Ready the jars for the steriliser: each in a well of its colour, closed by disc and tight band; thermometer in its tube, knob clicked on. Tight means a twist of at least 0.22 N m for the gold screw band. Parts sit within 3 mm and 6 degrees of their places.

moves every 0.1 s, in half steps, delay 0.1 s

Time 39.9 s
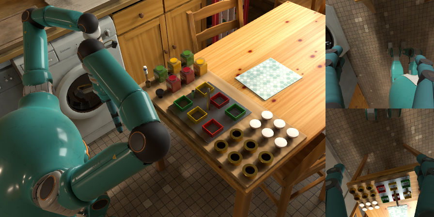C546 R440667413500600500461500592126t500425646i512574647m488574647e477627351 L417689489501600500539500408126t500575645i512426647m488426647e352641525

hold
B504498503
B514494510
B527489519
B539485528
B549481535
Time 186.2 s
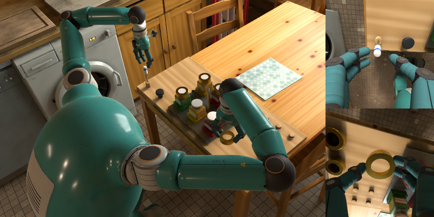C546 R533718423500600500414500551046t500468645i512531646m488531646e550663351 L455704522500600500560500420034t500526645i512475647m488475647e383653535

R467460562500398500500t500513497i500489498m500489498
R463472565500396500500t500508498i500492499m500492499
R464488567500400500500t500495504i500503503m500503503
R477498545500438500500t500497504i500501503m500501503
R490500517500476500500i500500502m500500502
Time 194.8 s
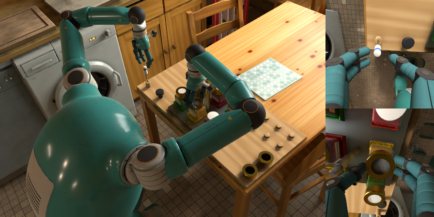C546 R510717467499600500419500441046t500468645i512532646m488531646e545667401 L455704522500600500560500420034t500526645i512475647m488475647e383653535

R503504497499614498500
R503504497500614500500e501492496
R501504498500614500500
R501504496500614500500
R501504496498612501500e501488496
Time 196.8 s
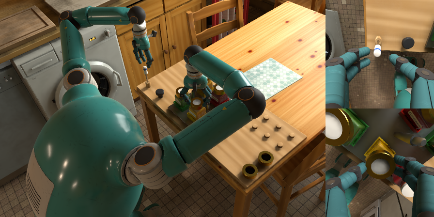C546 R510717467500600500594500465046t500468645i512532646m488531646e542653400 L455704522500600500560500420034t500526645i512475647m488475647e383653535

R500502500500590500500
R500502500500568500500
R500504500500536500500
R500502500500512500500
hold
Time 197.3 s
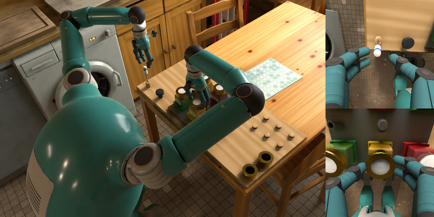C546 R510717467500600500565500424046t500468645i512532646m488531646e541651400 L455704522500600500560500420034t500526645i512475647m488475647e382653535

hold
Rt500510498i500492499m500492499
Rt500502500i500498500m500498500
R500500500t500499500i500501500m500501500
R500500500501498502500t500498500i500502500m500502500
R498500501501484502500t500497500i500503500m500503500
R498500499500466500500
R499500498500432500500i500502500m500502500e501504502
R499500498500404500500i500501500
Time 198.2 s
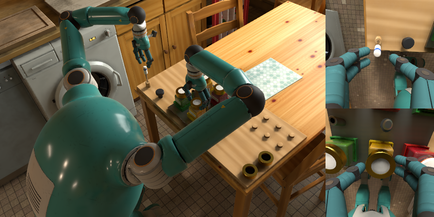C546 R509717467500600500578500437053t500464645i512535646m488535646e542652400 L455704522500600500560500420034t500526645i512475647m488475647e382653535

R499500498500390500500t500499500
R499500498500388500500
R502500499500388500500e504512499
R501500498500386500500
R501500498501386502500
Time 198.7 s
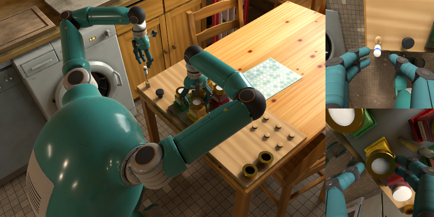C546 R509717466500600500594500533055t500463645i512536646m488535646e543656400 L455704522500600500560500420034t500526645i512475647m488475647e383653535

R502500499501388502500e504512499
R502500499500388500500
R500500500500388500500
R502500499500386500500
R502500499500386500500e502508499
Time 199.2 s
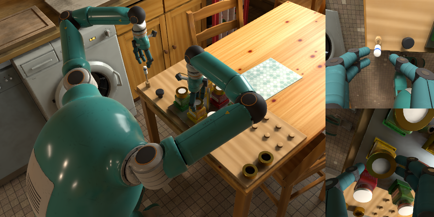C546 R510717466500600500519500598055t500463645i512536646m488536646e544661400 L455704522500600500560500420034t500526645i512475647m488475647e382653535

R502500499500388500500
R502498501500388500500
R502500501500388500500
R502500501500386500500e501510502
R501500502500386500500
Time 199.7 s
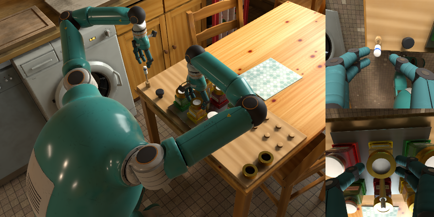C546 R510717466500600500425500566055t500463645i512536646m488536646e545664400 L455704522500600500560500420034t500526645i512475647m488475647e382653535

R501500502500386500500
R501502502500388500500e501508502
R501500502500390500500
R499500502500408500500
R498500501500428500500
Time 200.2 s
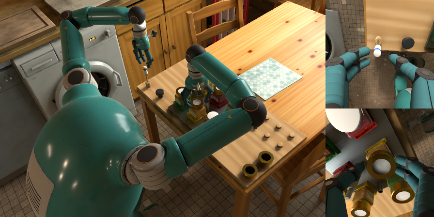C546 R510717466500600500404500470055t500463645i512536646m488536646e545666401 L455704522500600500560500420034t500526645i512475647m488475647e382653535

R500500500500460500500
R500500500500486500500
hold
hold
R500502500500500500500t500505500i500495500m500495500
hold
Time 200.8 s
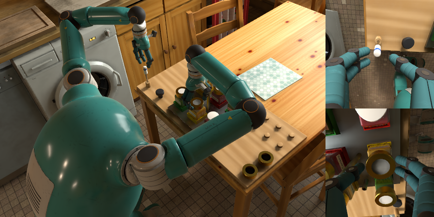C546 R510717466500600500415500448055t500463645i512536646m488536646e545667401 L455704522500600500560500420034t500526645i512475647m488475647e382653535

Rt500505500i500495500m500495500
Rt500501500i500499500m500499500
Rt500508498i500494499m500494499
R501500502500504500500t500517496i500488498m500487498
R502500499500520500500t500523493i500483496m500482496
R502500499500540500500
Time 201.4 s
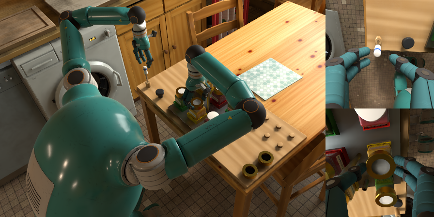C546 R510717466500600500412500453046t500469645i512532646m488533647e545667401 L455704522500600500560500420034t500526645i512475647m488475647e382653535

R502500499500568500500t500522493i500482495m500481495e498488501
R499500498500590500500i500482496
R499500498500600500500
R501500498499602498500
R501500498499602498500e499486498
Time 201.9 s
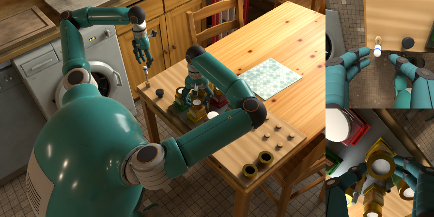C546 R510717466500600500404500529046t500469645i512532646m488533646e545665400 L455704522500600500560500420034t500526645i512475647m488475647e382653535

R499500498500602500500
R499500498500602500500
R501500498500602500500e498486499
R499500498500602500500
R499502498500602500500
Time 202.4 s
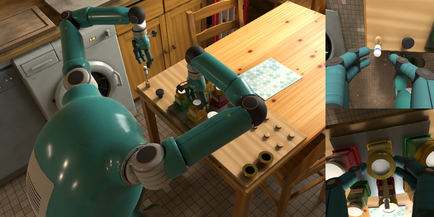C546 R510717466500600500467500594046t500469645i512532646m488533646e544662399 L455704522500600500560500420034t500526645i512475647m488475647e382653535

R499502498498602501500
R500502500498602501500e495484503
R500502500498602499500
R499502498499600498500
R498502499500602500500
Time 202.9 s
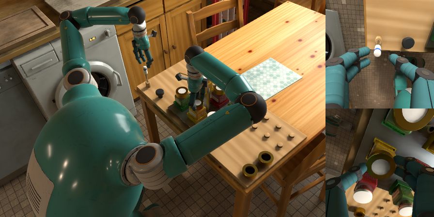C546 R509718466500600500557500582046t500469645i512532646m488533646e544659400 L455704522500600500560500420034t500526645i512475647m488475647e382653535

R500502500500602500500e498488499
R500502500498602501500
R500502500498602501500
R499502502500602500500e494482502
R498502501500598500500
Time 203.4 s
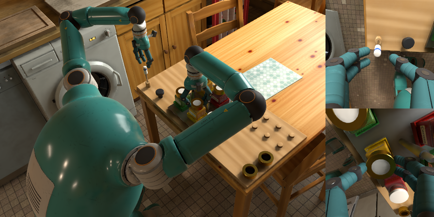C546 R509718466500600500600500502046t500469645i512532646m488533646e543655400 L455704522500600500560500420034t500526645i512475647m488475647e383653535

R500502500500578500500
R500502500500552500500
R500502500500528500500
hold
hold
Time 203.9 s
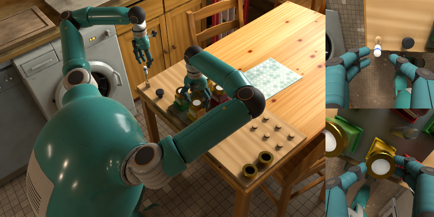C546 R509718467500600500593500462045t500469645i512531646m488532646e542654400 L455704522500600500560500420034t500526645i512475647m488475647e382653535

Rt500516495i500487497m500486497
Rt500506499i500495499m500495499
R499500498t500499500i500501500m500501500
R499498498t500498500i500502500m500502500
R500496500t500497500i500503500m500504500
R500488500t500497500i500504500m500505500
R500468500500500500500t500491500i500508500m500506500
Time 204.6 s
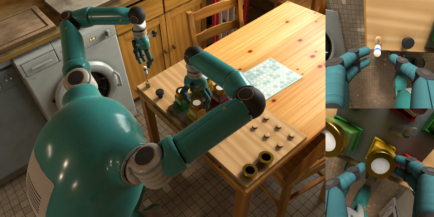C546 R509718466500600500592500461051t500466645i512534646m488534646e542654400 L455704522500600500560500420034t500526645i512475647m488475647e383653535

R502446499500498500500t500493500i500506500
R503438497500486500500m500503500
R508446492500474500500
R527468476500460500500e508488469
R547492457500446500500e521502447
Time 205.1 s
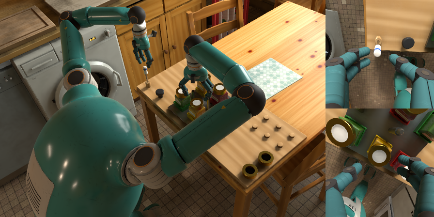C546 R510705466500600500596500471064t500458645i512540646m488540646e541649398 L455704522500600500560500420034t500526645i512475647m488475647e382653535

R564512438498432501500e532520425
R575520424498420501500e533530415
R581524421500414500500e529528404
R581524421500414500500
R579528422500414500500
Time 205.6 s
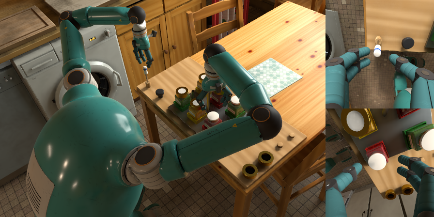C546 R529708447500600500591500541065t500458645i512541646m488540646e549655372 L455704522500600500560500420034t500526645i512475647m488475647e382653535

R579530423500412500500
R578538426500412500500
R574546429500412500500
R572552429499412498500e491518426
R572552429499412498500e487510435
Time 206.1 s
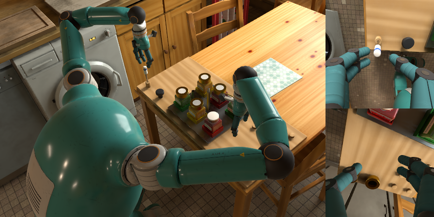C546 R550718426499600500534500594065t500458645i512541646m488540646e549662350 L455704522500600500560500420034t500526645i512475647m488475647e382653535

R572550429500414500500
R569548432500418500500
R556540446499432498500
R539528461499452498500
R520514480500474500500
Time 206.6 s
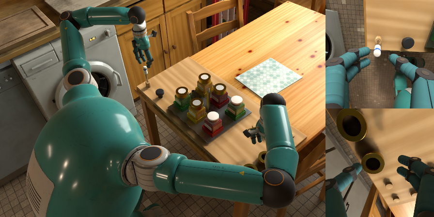C546 R567730409500600500465500594065t500458645i512541646m488540646e546665337 L455704522500600500560500420034t500526645i512475647m488475647e382653535

R507504494
hold
hold
R500514500t500505500i500495500m500495500
R501528502
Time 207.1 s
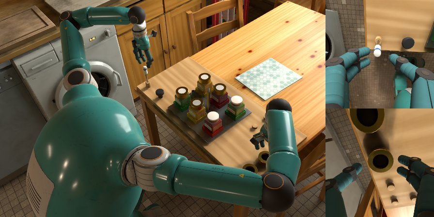C546 R569732408500600500458500591065t500458645i512540646m488540646e546666337 L455704522500600500560500420034t500526645i512475647m488475647e383653535

R501530502t500505500i500495500
R500522500499500498500t500505500i500495500m500495500
R500512500t500505500i500495500m500495500
R500504500t500505500i500495500
Rt500505500i500495500m500496500
